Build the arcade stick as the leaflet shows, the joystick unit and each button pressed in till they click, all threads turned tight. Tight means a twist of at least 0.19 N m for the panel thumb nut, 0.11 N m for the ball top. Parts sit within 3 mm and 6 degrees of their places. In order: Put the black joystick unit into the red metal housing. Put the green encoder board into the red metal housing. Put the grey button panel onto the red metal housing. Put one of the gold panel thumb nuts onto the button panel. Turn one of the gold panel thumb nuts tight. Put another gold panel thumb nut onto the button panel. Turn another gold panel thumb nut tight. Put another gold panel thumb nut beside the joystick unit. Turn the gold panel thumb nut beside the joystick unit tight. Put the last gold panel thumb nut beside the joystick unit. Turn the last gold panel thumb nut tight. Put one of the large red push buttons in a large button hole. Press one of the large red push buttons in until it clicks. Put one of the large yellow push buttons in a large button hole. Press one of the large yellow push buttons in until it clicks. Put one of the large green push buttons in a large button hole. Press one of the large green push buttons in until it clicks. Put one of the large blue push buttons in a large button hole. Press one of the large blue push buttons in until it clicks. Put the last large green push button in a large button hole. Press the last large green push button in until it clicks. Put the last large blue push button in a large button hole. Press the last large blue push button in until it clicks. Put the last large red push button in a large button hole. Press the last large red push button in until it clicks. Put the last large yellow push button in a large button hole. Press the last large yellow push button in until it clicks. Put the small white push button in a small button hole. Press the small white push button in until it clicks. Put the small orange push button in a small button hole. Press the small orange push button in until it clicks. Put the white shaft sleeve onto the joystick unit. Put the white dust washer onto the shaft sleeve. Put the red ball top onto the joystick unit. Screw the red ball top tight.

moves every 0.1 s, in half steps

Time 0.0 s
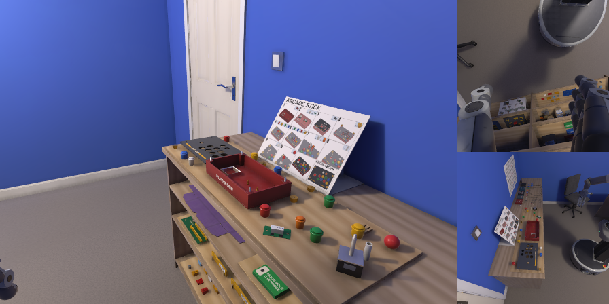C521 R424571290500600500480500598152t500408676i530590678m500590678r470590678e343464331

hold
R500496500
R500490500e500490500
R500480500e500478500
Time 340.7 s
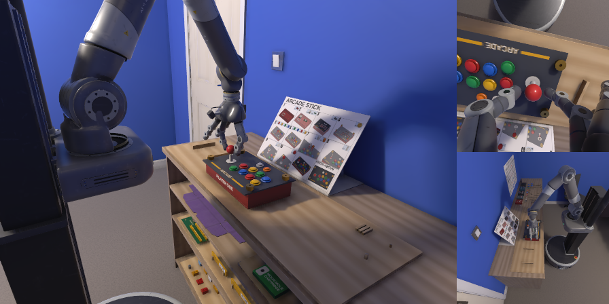C521 R503585483501600500430500572045t500465676i530625657m500533678r470625657e459443432

R500502500498392501500
R500502500498390501500
R500502500500390500500
R500500500501394502500t500505500m500495500e516502484
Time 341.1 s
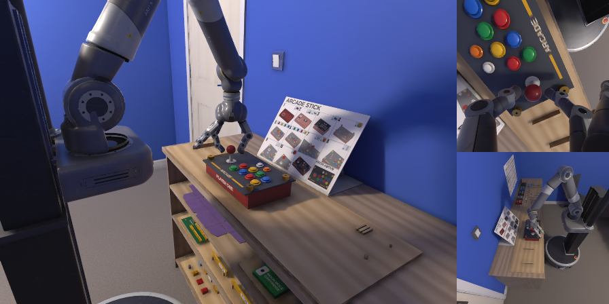C521 R503585483500600500400500495045t500465676i530625657m500533678r470625657e464444428

R502500499501412502500t500506500m500494500
R500500500500432500500t500506500m500494500
R500500500500462500500t500506500m500494500
Rt500506500m500494500
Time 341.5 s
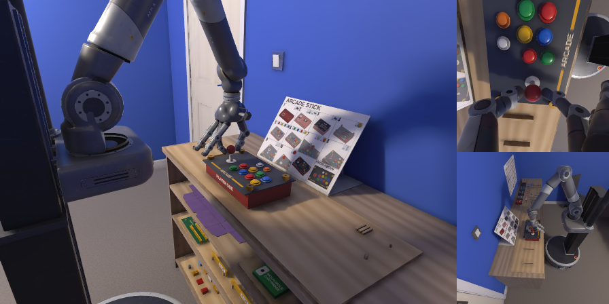C521 R503585483500600500416500445033t500471676i530625657m500527678r470625657e467444426

Rt500501500m500498500
Rt500505498i500498502m500492497r500499501
R500500500500506500500t500510496i500493506m500485494r500495504
R500500500500528500500t500514495i500493506m500480492r500491508
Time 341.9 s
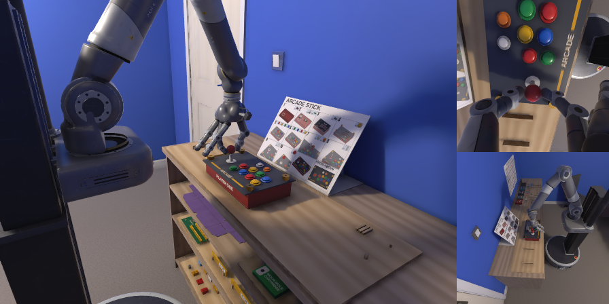C521 R503585483500600500415500447029t500472676i530622659m500525678r470623659e467444426

R500500500500556500500i500492506
R500500500500582500500i500492506m500480493r500492506
R500498500499600498500i500492506r500492506
R500498500499606498500i500492505r500492506
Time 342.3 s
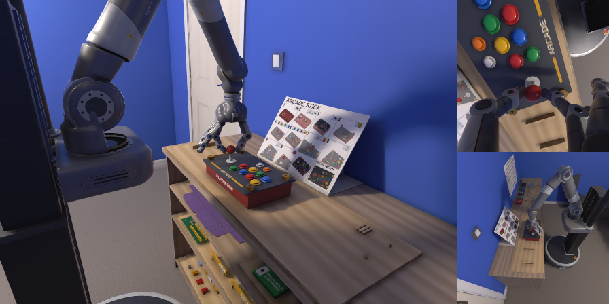C521 R503585483500600500400500503028t500473676i530612667m500525678r470613667e463444429

R500500500500606500500i500492505r500492505
R500500500500606500500i500492505r500496502
R500498500500606500500i500492505
R500498500500608500500i500493504r500496502
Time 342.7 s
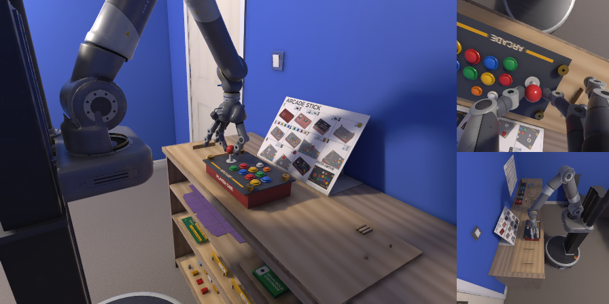C521 R503585483500600500434500575028t500473676i530603673m500525678r470606671e459443433

R501500502499610498500r500494503
R503500501499610498500r500493504
R502498499500612500500e475500524
R502500499500612500500i500498500r500496502
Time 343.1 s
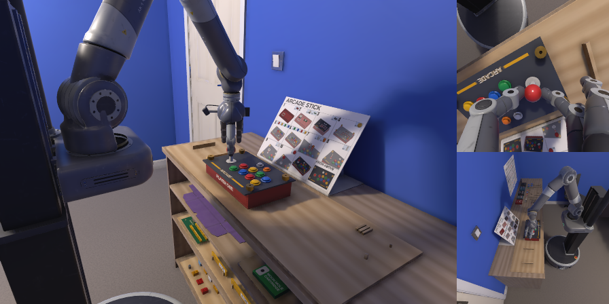C521 R503585484500600500513500599028t500473676i530599675m500525678r470600675e454443437

R502500499500612500500
R502498499500612500500i500498501
R502500499499610498500
R502500499499610498500i500498501r500498500
